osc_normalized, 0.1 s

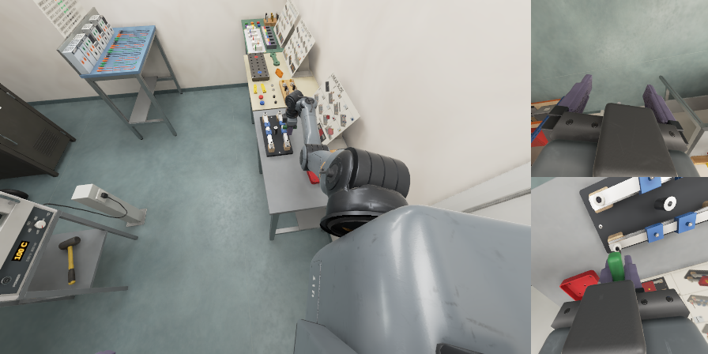R 202 -804 1010, 1 -4 -100, 23 -97 4, 20. L 579 275 1051, 0 0 -100, 0 -100 0, 94. Base. Head -77 60. Camera 175 -65 1754, 11 -49 -87, -98 -22 0

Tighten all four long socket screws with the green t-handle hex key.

[-0.002, -0.005, -0.002, 0.005, -0.005, 0.014, 0.77, 0.000, 0.000, 0.000, 0.000, 0.000, 0.000, -1.00, 0.000, 0.000, 0.000, 0.000, 0.000]
